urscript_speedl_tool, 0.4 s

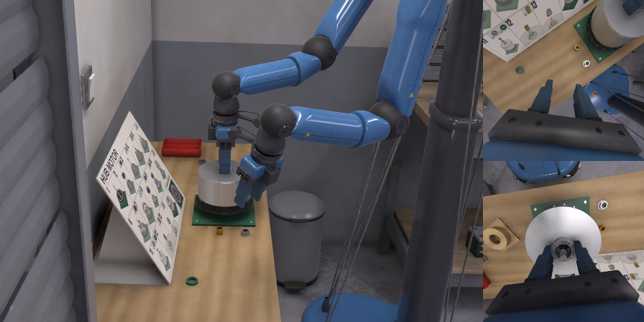R -22 697 1534, 0 100 0, 7 0 -100, 42. L 38 665 1290, -24 94 24, 71 0 71, 42. Base. Camera 838, 1 41 91, 100 -3 0

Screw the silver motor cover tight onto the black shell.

speedl(in_tool([0.002, -0.003, 0.001, 0.00, -0.01, 2.08]), a=5) # right
rq_move(167) # right
speedl(in_tool([0.000, 0.000, 0.000, 0.00, 0.00, 0.00]), a=5) # left
rq_move(142) # left
set_base([0.000, 0.000, 0.000])
